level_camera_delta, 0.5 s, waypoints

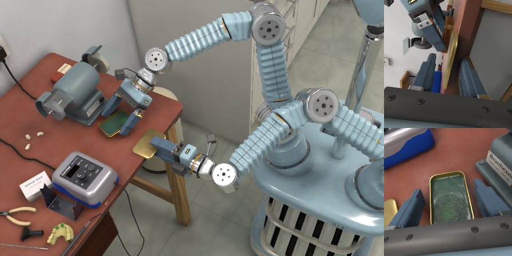R -307 1005 833, -64 56 -53, -64 0 77, 84. L -182 1023 749, -86 0 51, 0 100 1, 40. Camera 1028, -6 78 62, 100 8 0

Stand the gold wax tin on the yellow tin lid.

R500501500500500500488 L500500500500500500500
